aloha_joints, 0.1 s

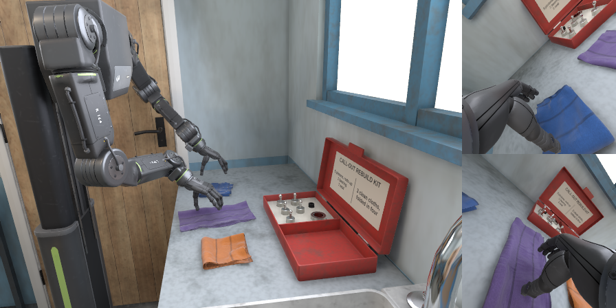R joints 2 4 -65 82 -42 -73 88, 337 39 45, 13 -3 -99, 97 -20 13, 68, tips 13 2 105, 18 81 106, 3 83 105, -10 81 102, -23 80 90. L joints 6 60 -59 108 -5 -43 79, 369 277 81, 0 0 -100, -100 -1 0, 81, tips 12 10 103, 18 -89 104, 3 -89 105, -11 -90 102, -23 -87 86. Torso joints 936. Base. Camera 348 -926 514, 8 96 -28, 99 -9 -5
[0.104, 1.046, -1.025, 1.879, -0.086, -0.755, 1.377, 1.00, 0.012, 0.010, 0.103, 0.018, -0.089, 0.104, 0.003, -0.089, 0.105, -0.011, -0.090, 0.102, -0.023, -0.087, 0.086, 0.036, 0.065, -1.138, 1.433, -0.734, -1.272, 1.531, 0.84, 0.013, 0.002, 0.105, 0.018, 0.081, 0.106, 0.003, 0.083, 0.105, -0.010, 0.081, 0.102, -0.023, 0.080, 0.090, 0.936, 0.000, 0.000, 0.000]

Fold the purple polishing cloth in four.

[0.104, 1.046, -1.025, 1.878, -0.086, -0.755, 1.377, 1.00, 0.013, 0.011, 0.103, 0.018, -0.089, 0.104, 0.003, -0.090, 0.105, -0.011, -0.090, 0.102, -0.023, -0.088, 0.086, -0.032, 0.151, -1.225, 1.528, -0.877, -1.263, 1.573, 0.87, 0.013, -0.002, 0.105, 0.018, 0.081, 0.105, 0.003, 0.081, 0.105, -0.010, 0.081, 0.102, -0.023, 0.081, 0.089, 0.936, 0.000, 0.000, 0.000]
